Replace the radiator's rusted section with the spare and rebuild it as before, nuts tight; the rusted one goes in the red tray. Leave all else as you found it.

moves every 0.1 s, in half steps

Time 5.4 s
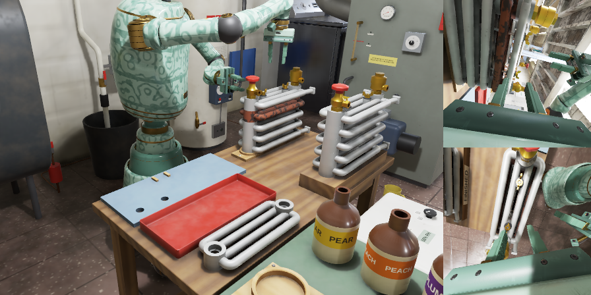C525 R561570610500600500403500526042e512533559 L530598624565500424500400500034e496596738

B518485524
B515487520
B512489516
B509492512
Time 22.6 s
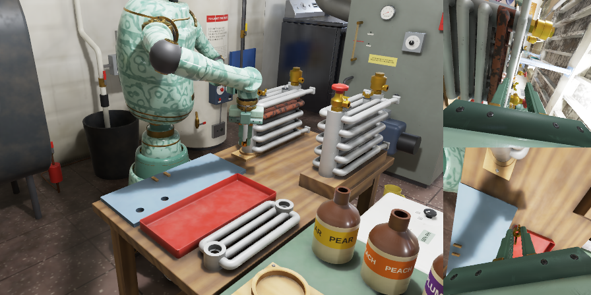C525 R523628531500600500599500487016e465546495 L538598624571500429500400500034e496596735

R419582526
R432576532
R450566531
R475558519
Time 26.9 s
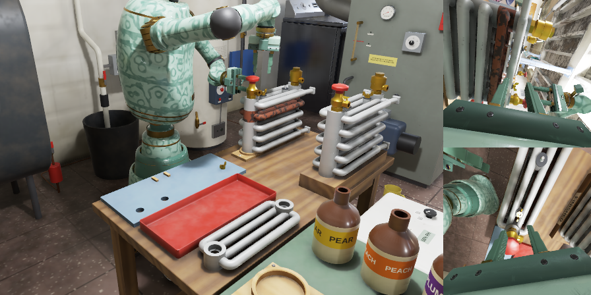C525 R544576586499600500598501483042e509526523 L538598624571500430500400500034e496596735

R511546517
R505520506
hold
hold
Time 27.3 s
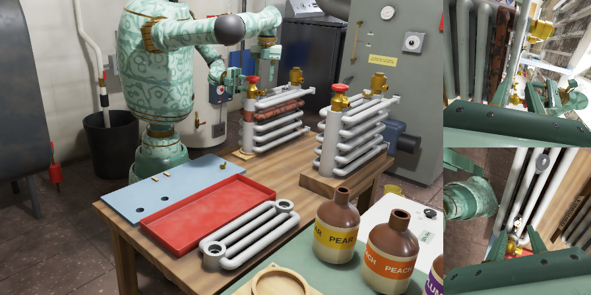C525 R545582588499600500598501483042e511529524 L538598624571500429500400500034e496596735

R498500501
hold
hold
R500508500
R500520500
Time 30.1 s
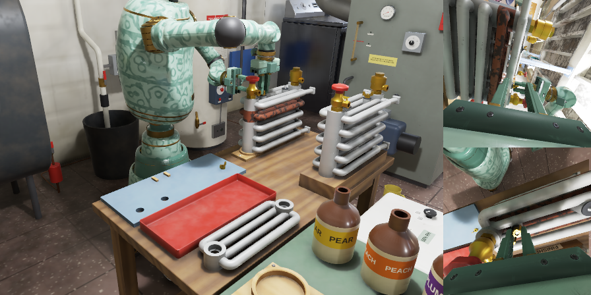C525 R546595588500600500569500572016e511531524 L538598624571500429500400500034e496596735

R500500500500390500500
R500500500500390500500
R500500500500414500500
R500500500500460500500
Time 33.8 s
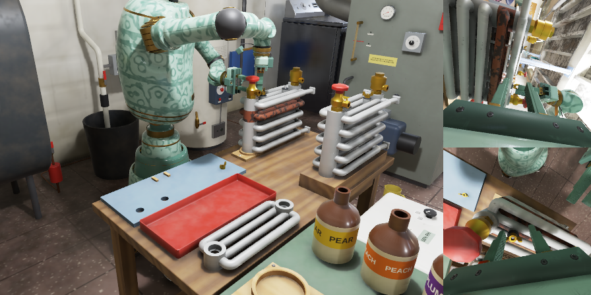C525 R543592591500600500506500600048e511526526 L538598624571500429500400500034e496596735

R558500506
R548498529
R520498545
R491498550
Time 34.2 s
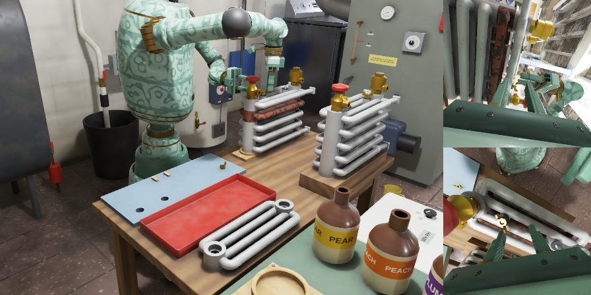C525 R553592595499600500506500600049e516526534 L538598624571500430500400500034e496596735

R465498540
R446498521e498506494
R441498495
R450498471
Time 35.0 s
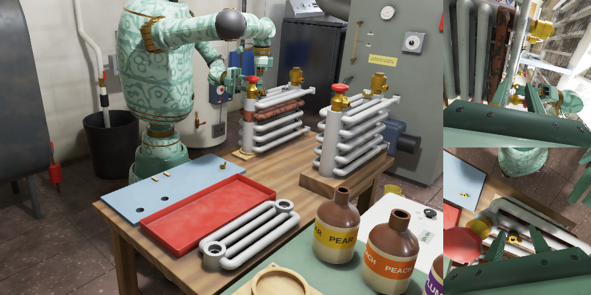C525 R543592591500600500506500600048e511526526 L538598624571500429500400500034e495596735

R559498505
R548500529
R520500545
R493498550
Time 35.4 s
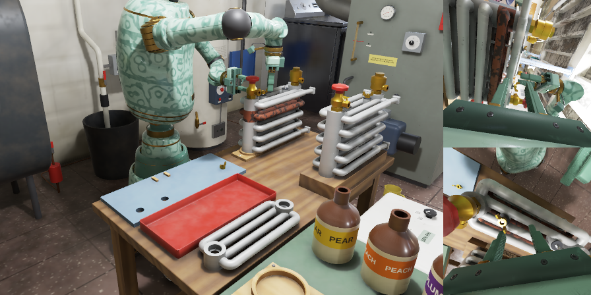C525 R553592595499600500506500600049e516526533 L538598624571500430500400500034e495596735

R465498537
R450494521
R464480505
R486470498
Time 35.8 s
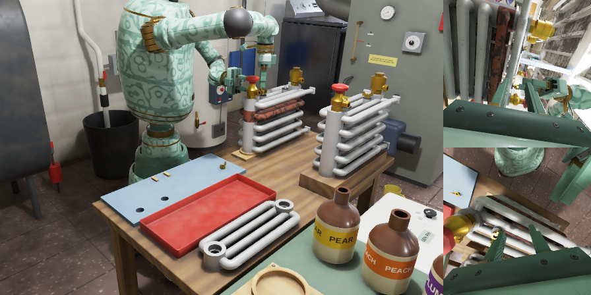C525 R545590600500600500506500600048e516525534 L538598624571500429500400500034e495596735

R500478497
hold
R500498500
hold
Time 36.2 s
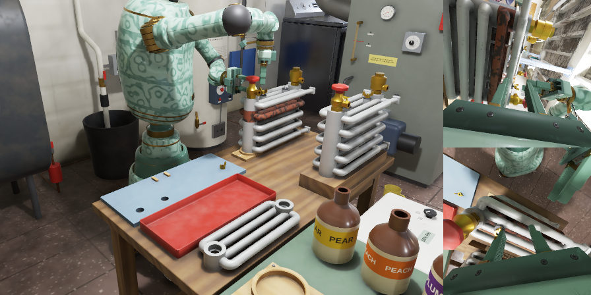C525 R545587600500600500506500600048e516524534 L538598624571500430500400500034e495596735

R500498493500508500494
R502502453500544500500
R504504419500582500500
R501502439500600500500
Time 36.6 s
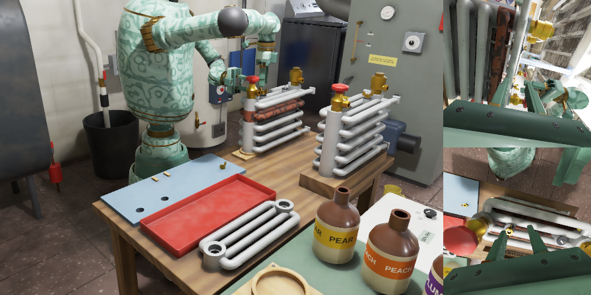C525 R546588591500600500538500592042e512525527 L538598624571500429500400500034e495596735

R499500478500604500500
R498500501497602500500
R500500503497602500500
R499498498500602500500
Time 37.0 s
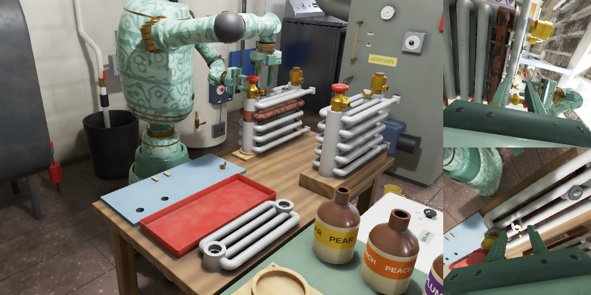C525 R546588588500600500593500537042e511528524 L538598624571500430500400500034e495596735

R499500498500602500500
R500500500500604500500
R500500503499602498500
R498498501499602498500e503522500
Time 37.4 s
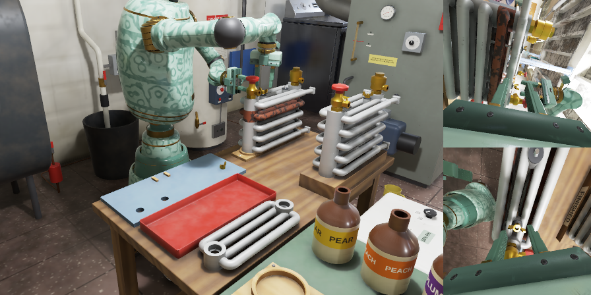C525 R546588588500600500592500461042e511532524 L538598624571500429500400500034e495596735

R497498500500604500500
R499500498500604500500
R500502500500602500500
R500506500500602500500
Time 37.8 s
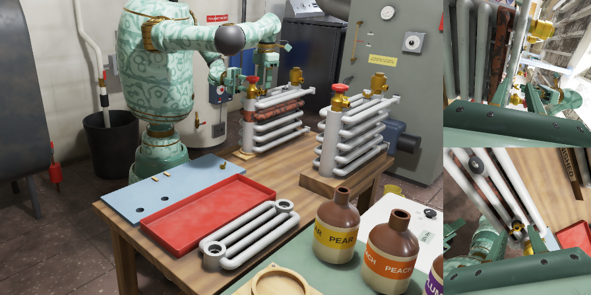C525 R546588588500600501536501407042e511537523 L538598624571500430500400500034e495596735

R498514501497596500500
R498524501497558500500
R498530501500520500500
R499520498
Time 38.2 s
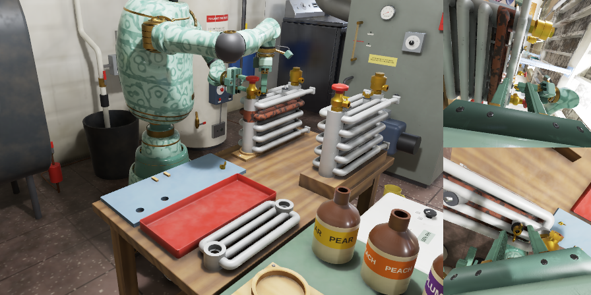C525 R546593588500600500491500400042e512542524 L538598624571500429500400500034e495596735

R499506498
hold
hold
hold
R498500501500500500460
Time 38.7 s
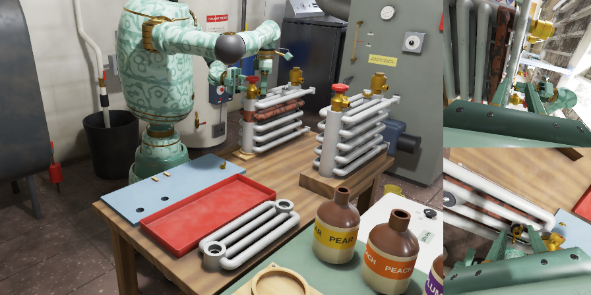C525 R546594588500600500491500400042e511543524 L538598624571500429500400500034e495596735

R498500501500500500460
R500500500500500500472
hold
R500498500500478500500
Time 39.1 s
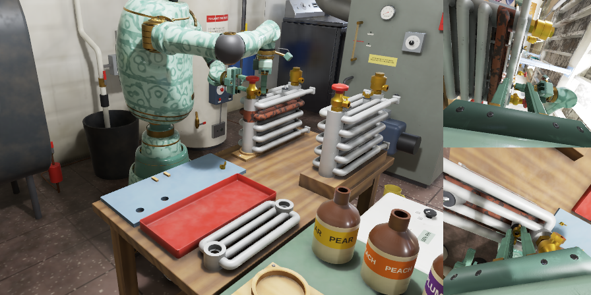C525 R546594588500600500493500400016e511543524 L538598624571500429500400500034e495596735

R498496501500436500500
R498494501500410500500
R498490501502402499500
R498490501502400499500
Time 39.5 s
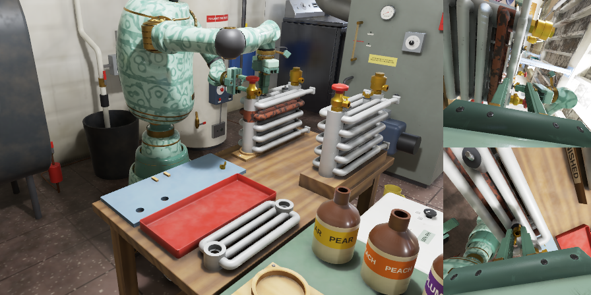C525 R546594588500600500557500418016e511539523 L538598624571500429500400500034e495596735

R500490500500400500500
R500490500500400500500
R500490500501400502500
R500490500500422500500
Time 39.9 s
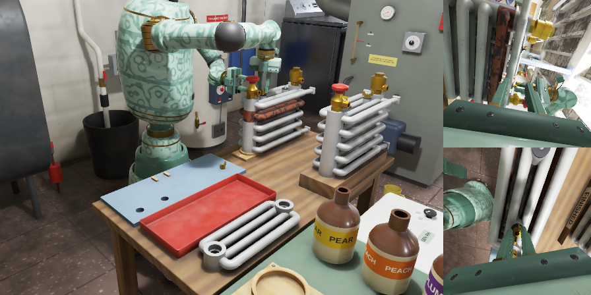C525 R546593588500600500598500478016e511534524 L538598624571500429500400500034e495596735

R500490500500464500500
hold
hold
R497500500500500500500
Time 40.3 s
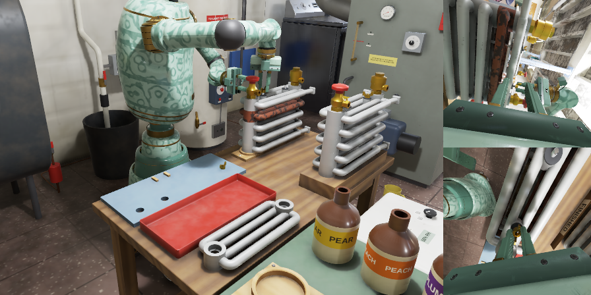C525 R546593588500600500599500487016e511533524 L538598624571500430500400500034e495596735

hold
R500486500 L510504493
R500462500 L530516480
R514454495 L546522468500498500500
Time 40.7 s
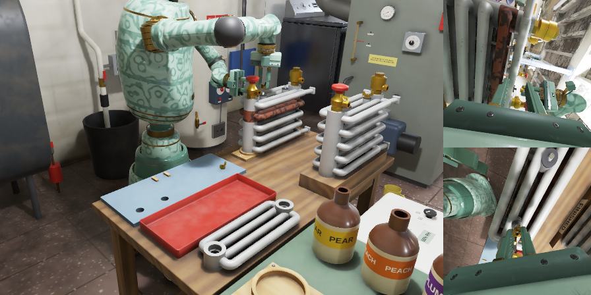C525 R546587588500600500599500487016e511531524 L542600621571500430500400500034e497596733

R539462482 L551516458
R557474459 L549508455
R566482429 L547502456
R545494405 L541500458e536498458
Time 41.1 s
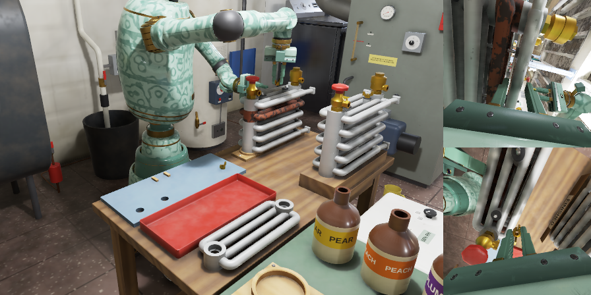C525 R559582576499600501599501487016e510527524 L553602611572500430500400500034e503599722

R506508390 L536498462
R468522386 L533498464
R440534395 L532498466
R421544407 L531498468
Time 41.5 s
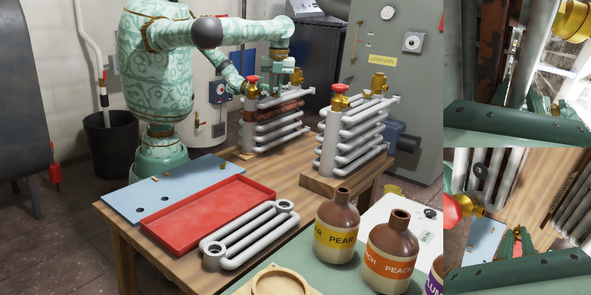C525 R551588552500600500599500487016e496530509 L561602603572500430500400500034e509598714

R412550419 L531500471
R408554427 L521498479
R406558433 L508498491
R404564440 L500500500500500500466
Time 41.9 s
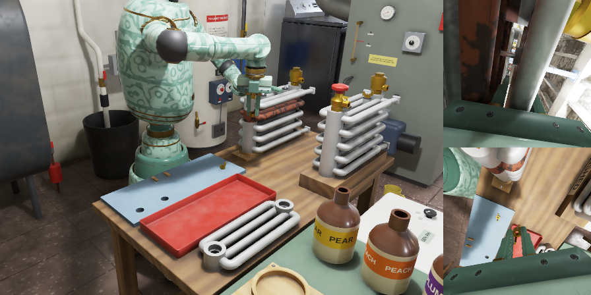C525 R531601536500600500599500487016e473537497 L565602599572500430500400500034e511598708

R406570446 L498500501
R409578454
R411584460
R418590465
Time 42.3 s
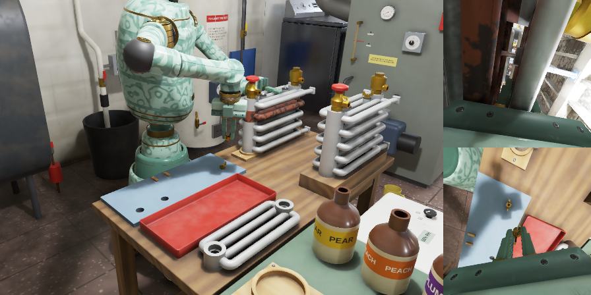C525 R511619526500600500599500487016e451543493 L565602600571500430500400500022e511598709

R425600472
R441604479
R460602488
R478590494
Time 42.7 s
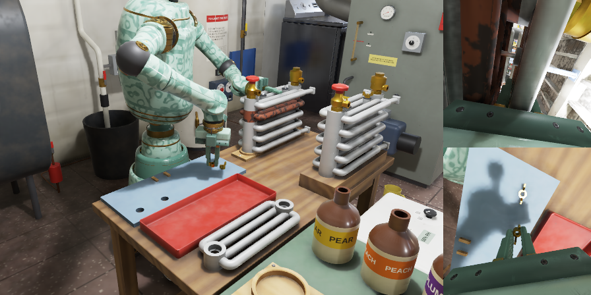C525 R500642522499600500599501487016e446546493 L565602600571500430500400500022e511598709

R490570497
R497544500
R498516501
hold
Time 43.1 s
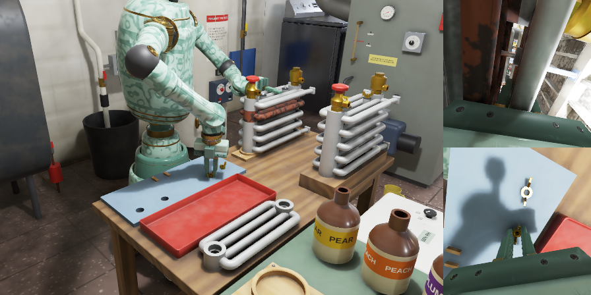C525 R499650522500600500599500487016e452548493 L565602600571500430499400500022e511598709

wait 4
L498496501
hold
hold
R500504500
R500506500
hold
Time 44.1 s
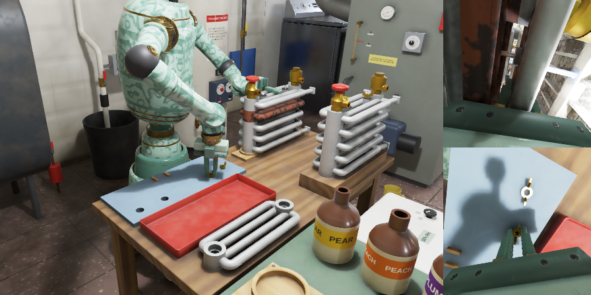C525 R499650522500600500599500487016e452548493 L565602600571500430499400500022e511598708

hold
R500506500500500500526 L498492501
R500502500 L498488501497500500500
R500474500 L498484501
R500440503 L498480501496500498500
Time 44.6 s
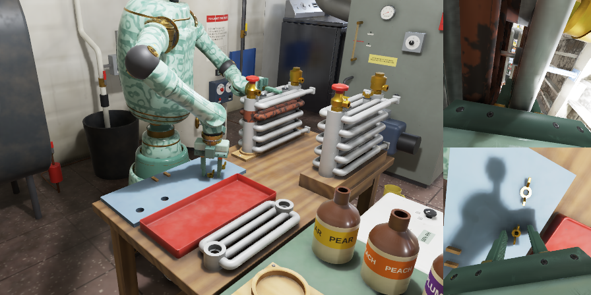C525 R500649521500600500599500487042e451547493 L565602600571499430499400500022e511598709

R497430502 L498476501
R497440502 L498472501
R497464502 L498466501
R496486501 L497464500
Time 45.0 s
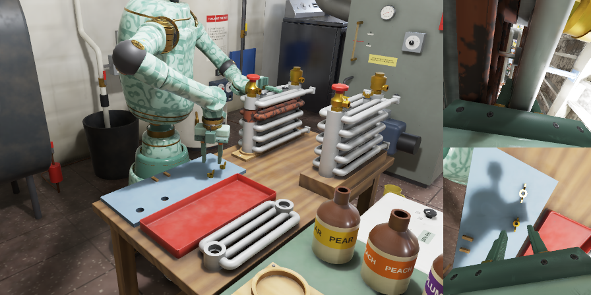C525 R500637522500600500599500487042e443545493 L565601600572500430500400501023e511598709

L497466500496500495500
L497456500496500495500
L497454500
L494454499
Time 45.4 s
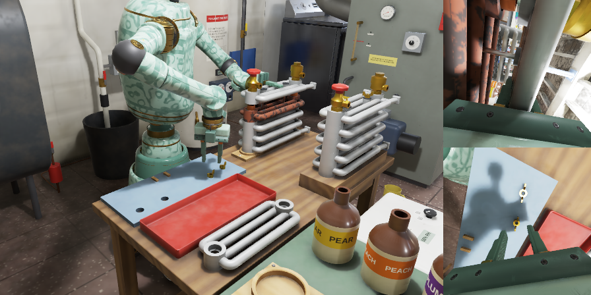C525 R500636522500600500599500487042e443545493 L566596600572498430499400501023e513596709

L496458501e514486502
L497452500e516484501
L497450500e514484502
L496450501e514484502
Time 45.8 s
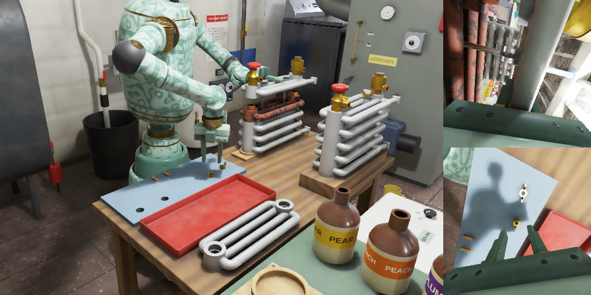C525 R500637522500600500599500487042e443545493 L565590600572499430499400501023e515593709

L496452501e514484502
L496458501e511488501
L496468501e508492501
Le504494502
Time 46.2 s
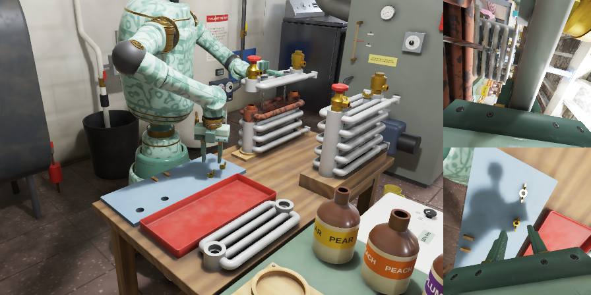C525 R500637522500600500599500487042e443545493 L565584599571498430499400501023e518591710

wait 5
R496496501
hold
hold
R496498501
hold
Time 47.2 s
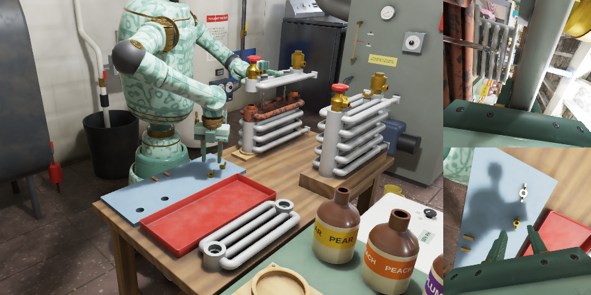C525 R500636522500600500599500487042e443545493 L565585600571498430499400502023e517591710

R496494505500500500516
R509476521500502500500 L497480502
R524456537500504500500 L498478507
R535440552500506500500 L504476535
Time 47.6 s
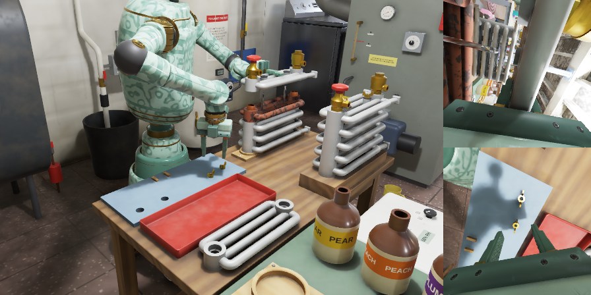C525 R503632526499600500599501485058e445545493 L565584600571498430499400501023e518591710

R539432564500508500500 L510474568
R541428570500510500500 L514472597e483472586
R542428568499512498500 L516474609e475466595
R541432567499518498500 L518478609e465466592
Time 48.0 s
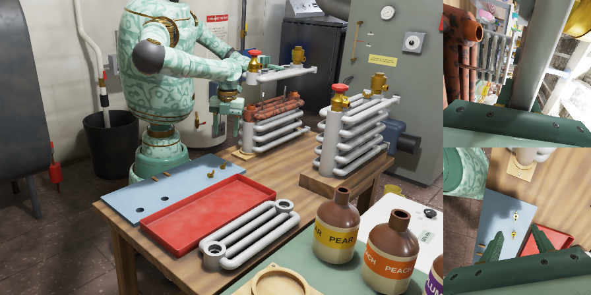C525 R512617540500600500598500478058e458544493 L568582618570498429500400502023e514585728

R538434566502524499500 L520478608e458464587
R532440558502530499500 L520480611e451464580
R529448551500534500500e565478519 L520482611e446468571
R534450554500534500500 L518484609e440472563
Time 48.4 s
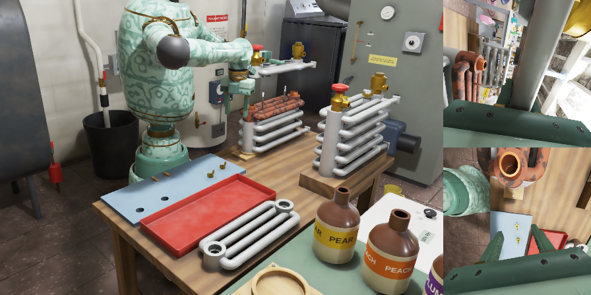C525 R521604553500600500590500457058e474540497 L572581642569498428499400502023e502577747

R543448563500530500500 L521486610e436480554
R547450568500524500500 L521486610499492496500e433494541
R550456568502518499500 L520488605e429516526
R543464560502514499500 L515488592e428548505
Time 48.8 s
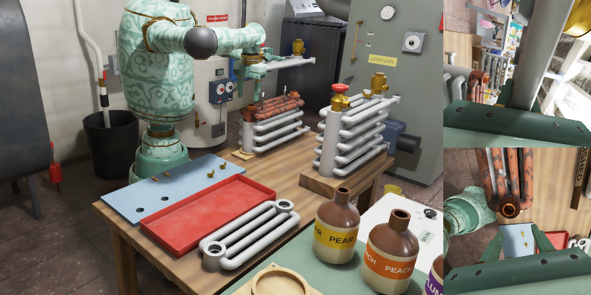C525 R532593568499600500580501440058e492536506 L576581665569498427499400502023e486578755

R535474549500510497500 L511490580
R531480544500506497500 L510490573499490498500
R539480551500506500500 L512488581
R551480567500508500500 L511486600
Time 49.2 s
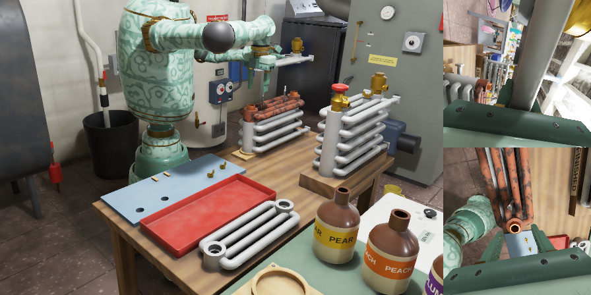C525 R541588579499600500576501435058e504533516 L578582681570498428499400501023e474589752

R558488576500508497500 L509486614
R561498579500506497500 L510484615
R554506570500506497500 L510486611
R541510554 L510488608
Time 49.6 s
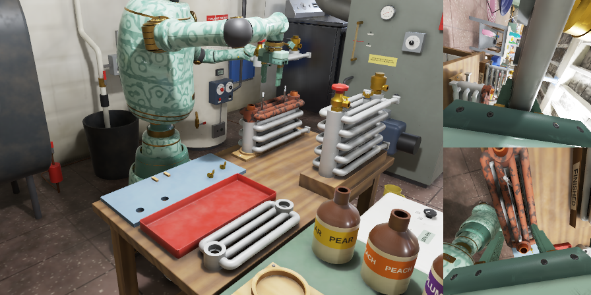C525 R555588597499600500572501431058e517532534 L580583706570498428498400501023e469590752

R524510532500502497500 L509488597
R509504511 L506486581
L503484550e504502499
R494498495 L499478518498496497500e502506496
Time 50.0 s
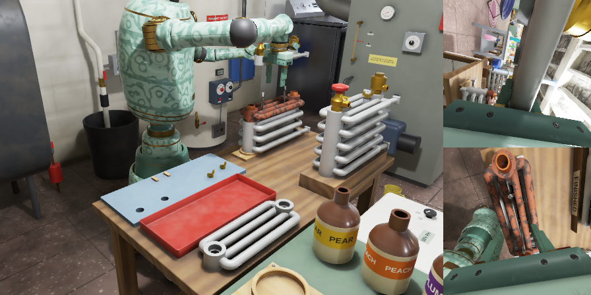C525 R559589602500600500571500430058e520533539 L582585724571499430499400501023e470589753

hold
L495474496
hold
hold
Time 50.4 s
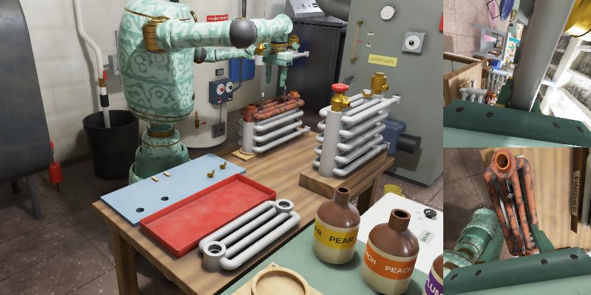C525 R558589602500600500572500430058e520533539 L582585724571498430499400502023e471589753

hold
hold
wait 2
R494496495 L493478498
L492476496
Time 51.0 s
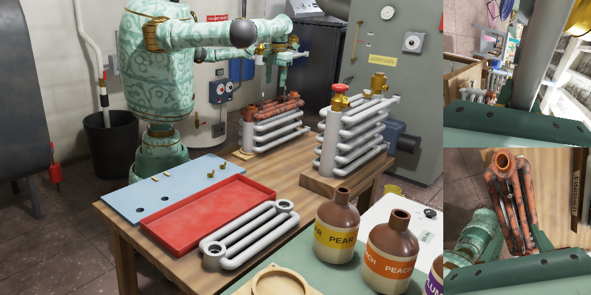C525 R558589601500600500572500430058e520533538 L582585724572498430499400502023e470589753

R492496493 L492474496
hold
R495496496
hold
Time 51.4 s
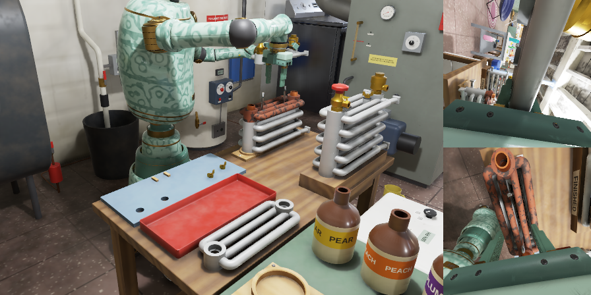C525 R558589601500600500572500430058e520533538 L582584724571498430499400502023e470589753

hold
R495522496
R495548496
R495564496
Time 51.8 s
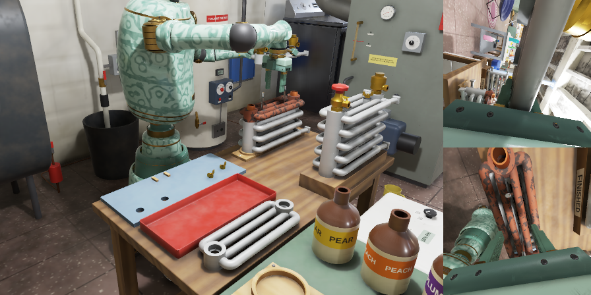C525 R558597601500600500571500430058e520537538 L582584724571498430499400502023e470589753

R495568496
R495564496
R495558496
R495548496
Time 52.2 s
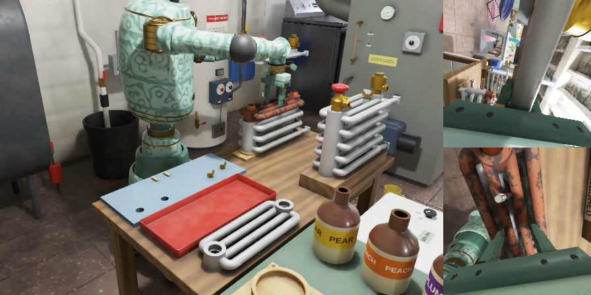C525 R558612601500600500572500430058e520547539 L582584724571498430499400502023e470589753

R495538496
R495520496
R495504496
hold
hold
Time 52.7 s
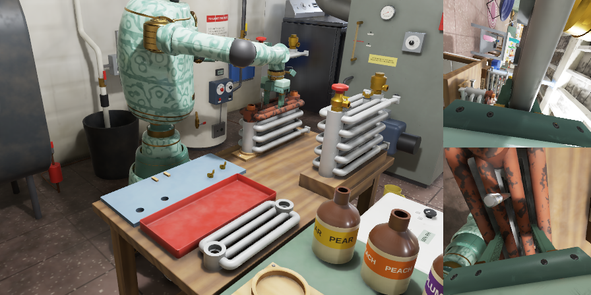C525 R558615601500600500572500430058e520548539 L582584724571498430499400502023e470589753

R495496496500500500460
R495496496500500500460
R495496496502500499460
R495496496502500499490
R495496496500500500490
R496496498500500500490
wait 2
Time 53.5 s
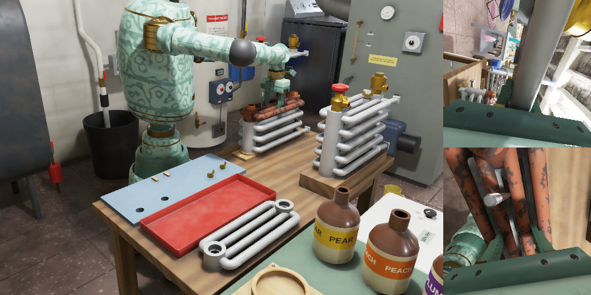C525 R558615601500600500572500430055e520548539 L582584724571498430499400502023e470589753

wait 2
R495474496
R496450498
R497424500
R494398502502500496500 L489476499498500494500
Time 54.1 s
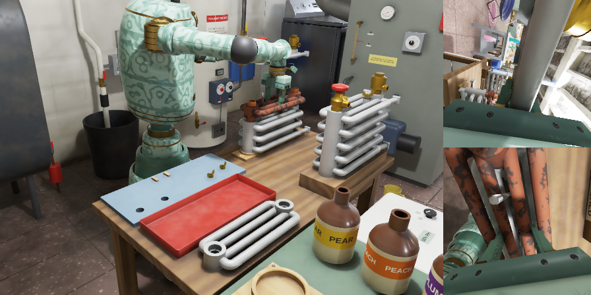C525 R559610601498600499572501430055e521545539 L582584724571498430499400502023e470589753

R493400500 L489478499
R496412501
R496422498
R495424494
